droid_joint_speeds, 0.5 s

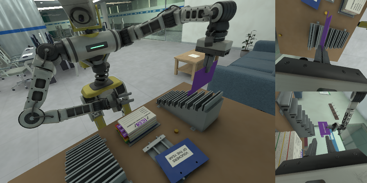R joints 34 38 -103 115 -98 -49 -157, 300 46 158, 58 78 22, -31 -4 95, 30. L joints 112 35 -113 58 -68 94 -70, 555 299 308, -5 -1 -100, -100 -1 5, 1. Torso joints 464. Base. Camera 795 -216 544, -71 45 -54, 59 80 -11

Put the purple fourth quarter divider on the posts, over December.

[0.15, -0.04, -0.01, -0.04, -0.33, -0.01, 0.05, 0.64, 0.01, -0.33, 0.09, -0.06, 0.46, 0.46, 0.51, 1.00, 0.001, 0.000, 0.000, 0.000]
